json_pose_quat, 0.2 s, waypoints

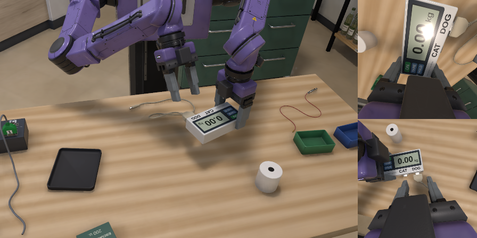R 564 -26 154, 48 21 -85, 40 -92 0, 50. L 599 93 98, 0 1 -100, -92 -40 0, 75. Camera 1249 -222 667, -74 20 -65, 20 98 7
{"right": {"position": [0.564, -0.026, 0.154], "rotation": [0.056, -0.942, -0.195, -0.268], "gripper": 0.050}, "left": {"position": [0.599, 0.093, 0.098], "rotation": [0.004, -0.836, 0.549, 0.001], "gripper": 0.075}}

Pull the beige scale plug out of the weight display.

{"right": {"position": [0.568, -0.025, 0.144], "rotation": [0.057, -0.942, -0.195, -0.269]}, "left": {"position": [0.598, 0.092, 0.101], "rotation": [0.000, -0.836, 0.549, -0.002], "gripper": 0.065}}
